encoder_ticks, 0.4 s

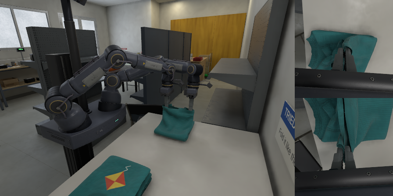R joints -47 70 2 52 -16 74 55, 450 223 932, -1 -1 -100, 0 -100 1, 4. L joints 31 60 62 66 -59 84 -150, 595 225 932, 0 -19 -98, 8 -98 19, 4. Torso joints 503. Base. Camera 770 -631 1302, -44 83 -33, 89 46 -3
1511,2843,2073,2640,1868,2893,2672,4,2401,2729,2750,2804,1373,2999,337,4,503,0,0,2048

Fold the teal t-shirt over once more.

1498,2936,2072,2553,1870,2887,2682,6,2455,2760,2737,2805,1364,2956,292,0,503,0,0,2048
